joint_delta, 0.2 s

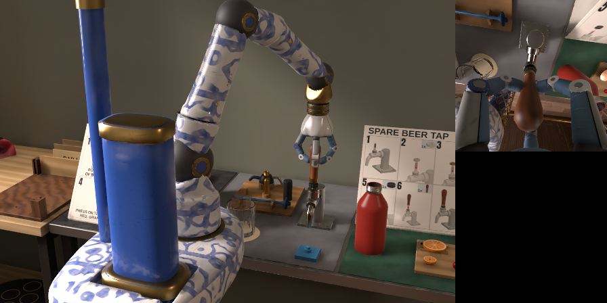R joints 35 18 4 110 -1 53 78, 413 -215 210, 0 0 -100, -32 -95 0, 22, tips 0 -22 132, 15 9 132, -16 9 132. Torso joints 582. Base. Camera -1066 -548 786, 87 35 -34, 37 -93 -1

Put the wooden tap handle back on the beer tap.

R475499472502509500771485t500504498i492496495m508495495 B500500500
